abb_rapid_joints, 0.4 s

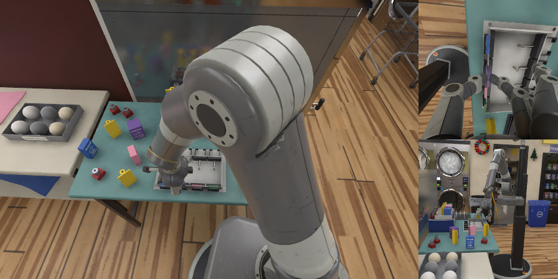R joints -59 27 4 128 -24 27 59, 277 373 947, 10 1 -99, 97 22 10, 0, tips 0 -13 176, 30 99 175, 0 11 178, -30 94 176. Torso joints 847. Base. Head 15 56. Camera 8 176 1704, 54 15 -83, 27 -96 0
MoveAbsJ [-58.9,26.9,4.5,127.7,-24.4,26.6,59.4], vmax, fine, tool0;
g_MoveTo 0.2;
Set_thumb [0.0,-12.9,175.8];
Set_index [30.3,99.0,174.9];
Set_middle [0.0,10.6,178.2];
Set_ring [-30.3,94.4,176.2];
Set_torso [846.9];
Set_base [0.0,0.0,0.0];
Set_head [15.5,56.0];

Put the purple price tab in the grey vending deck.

MoveAbsJ [-58.9,27.7,4.2,127.8,-24.3,25.3,60.0], vmax, fine, tool0;
g_MoveTo 0.5;
Set_thumb [0.0,-1.9,171.2];
Set_index [30.3,98.6,175.1];
Set_middle [0.0,-7.4,169.6];
Set_ring [-30.3,94.3,176.2];
